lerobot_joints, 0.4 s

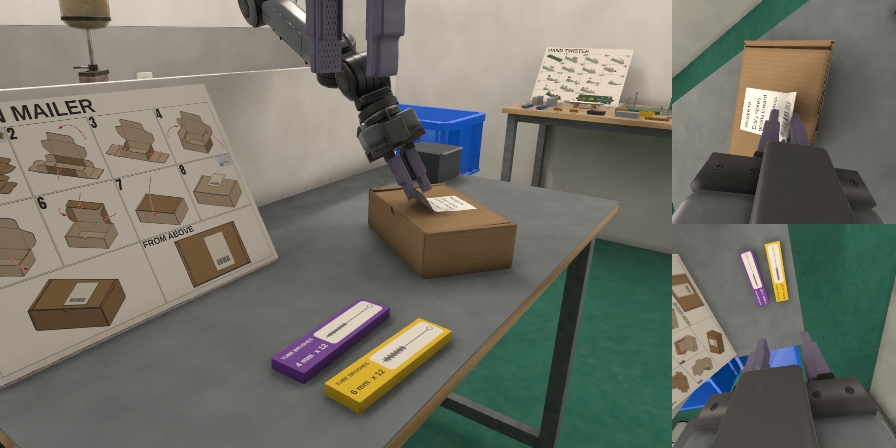R joints 96 45 -117 108 -67 -3 79, 444 -249 1077, 0 0 -100, 95 -30 0, 46. L joints -13 27 -32 100 2 -44 -14, 393 181 853, 54 -12 -83, -71 -59 -38, 16. Torso joints 620. Base. Camera 605 -663 1099, -37 87 -34, 92 39 1
{"right_j1.pos": 96.2, "right_j2.pos": 45.3, "right_j3.pos": -117.2, "right_j4.pos": 108.1, "right_j5.pos": -66.8, "right_j6.pos": -2.9, "right_j7.pos": 78.5, "right_grip.pos": 49, "left_j1.pos": -13.1, "left_j2.pos": 27.4, "left_j3.pos": -32.3, "left_j4.pos": 99.7, "left_j5.pos": 2.1, "left_j6.pos": -43.7, "left_j7.pos": -14.1, "left_grip.pos": 17, "t1.pos": 619.9, "forward.pos": 0.0, "left.pos": 0.0, "turn_left.pos": 0.0}

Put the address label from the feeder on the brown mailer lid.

{"right_j1.pos": 96.1, "right_j2.pos": 45.3, "right_j3.pos": -117.2, "right_j4.pos": 108.2, "right_j5.pos": -66.7, "right_j6.pos": -2.9, "right_j7.pos": 78.6, "right_grip.pos": 49, "left_j1.pos": -0.2, "left_j2.pos": 23.0, "left_j3.pos": -46.2, "left_j4.pos": 93.9, "left_j5.pos": 19.3, "left_j6.pos": -71.0, "left_j7.pos": -20.4, "left_grip.pos": 17, "t1.pos": 619.9, "forward.pos": 0.1, "left.pos": 0.0, "turn_left.pos": 0.0}
